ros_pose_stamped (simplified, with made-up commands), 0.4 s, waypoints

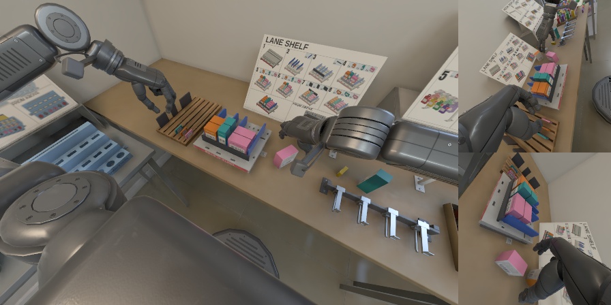R 431 8 123, 33 -18 -93, 48 88 0, 88, tips 14 -4 125, 24 98 125, 7 98 126, -10 41 66, -22 39 60. L 305 400 207, 0 0 -100, -70 71 0, 16, tips 14 -31 124, 24 -62 125, 6 -62 125, -10 -40 66, -22 -39 60. Base. Head 29 52. Camera 84 39 499, 49 30 -82, 49 -87 -3
right_pose: {position: {x: 0.4308, y: 0.0082, z: 0.1232}, orientation: {x: 0.241, y: 0.951, z: -0.046, w: 0.187}}
right_gripper: {position: 0.0876}
right_thumb: {thumb_x: 0.0145, thumb_y: -0.0045, thumb_z: 0.1246}
right_index: {index_x: 0.0241, index_y: 0.0983, index_z: 0.1254}
right_middle: {middle_x: 0.0066, middle_y: 0.0978, middle_z: 0.1257}
right_ring: {ring_x: -0.0103, ring_y: 0.0405, ring_z: 0.0663}
right_little: {little_x: -0.0217, little_y: 0.0390, little_z: 0.0596}
left_pose: {position: {x: 0.3047, y: 0.4003, z: 0.2070}, orientation: {x: 0.379, y: -0.925, z: 0.000, w: 0.002}}
left_gripper: {position: 0.0158}
left_thumb: {thumb_x: 0.0145, thumb_y: -0.0315, thumb_z: 0.1238}
left_index: {index_x: 0.0239, index_y: -0.0623, index_z: 0.1250}
left_middle: {middle_x: 0.0060, middle_y: -0.0622, middle_z: 0.1250}
left_ring: {ring_x: -0.0097, ring_y: -0.0400, ring_z: 0.0657}
left_little: {little_x: -0.0215, little_y: -0.0388, little_z: 0.0596}
base: {forward: 0.0000, left: 0.0000, turn_left: 0.000}
head: {pan: 0.511, tilt: 0.909}

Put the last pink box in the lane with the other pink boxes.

right_pose: {position: {x: 0.4346, y: 0.0125, z: 0.1224}, orientation: {x: 0.522, y: 0.845, z: -0.063, w: 0.103}}
right_gripper: {position: 0.0875}
right_middle: {middle_x: 0.0065, middle_y: 0.0980, middle_z: 0.1257}
right_ring: {ring_x: -0.0104, ring_y: 0.0406, ring_z: 0.0664}
right_little: {little_x: -0.0214, little_y: 0.0389, little_z: 0.0597}
left_pose: {position: {x: 0.3048, y: 0.4002, z: 0.2072}, orientation: {x: 0.384, y: -0.923, z: 0.001, w: 0.002}}
left_gripper: {position: 0.0161}
left_thumb: {thumb_x: 0.0145, thumb_y: -0.0316, thumb_z: 0.1238}
left_middle: {middle_x: 0.0060, middle_y: -0.0621, middle_z: 0.1246}
left_ring: {ring_x: -0.0097, ring_y: -0.0400, ring_z: 0.0650}
left_little: {little_x: -0.0214, little_y: -0.0388, little_z: 0.0597}
base: {forward: -0.0001, left: 0.0001, turn_left: 0.000}
